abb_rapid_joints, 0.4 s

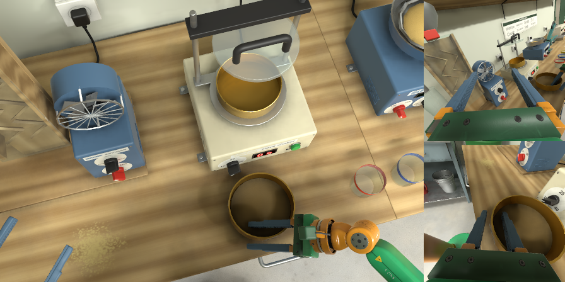R joints -25 50 -2 124 -89 50 -62, 283 -92 31, 29 79 -54, 94 -35 -1, 34. L joints -32 50 73 125 128 -63 132, 330 252 329, 77 -64 -7, -64 -74 -23, 80. Torso joints 839. Camera 188 20 989, 32 -8 -94, -26 -97 -1
T_ROB_R: MoveAbsJ [-25.1,50.3,-2.2,124.1,-88.5,50.2,-62.2], vmax, fine, tool0;
T_ROB_R: g_MoveTo 34.4;
T_ROB_L: MoveAbsJ [-31.9,49.8,73.4,125.4,128.0,-63.0,132.4], vmax, fine, tool0;
T_ROB_L: g_MoveTo 80.0;
Set_torso [839.4];

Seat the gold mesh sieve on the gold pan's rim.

T_ROB_R: MoveAbsJ [-25.1,50.3,-2.3,124.3,-88.8,50.2,-61.9], vmax, fine, tool0;
T_ROB_R: g_MoveTo 0.4;
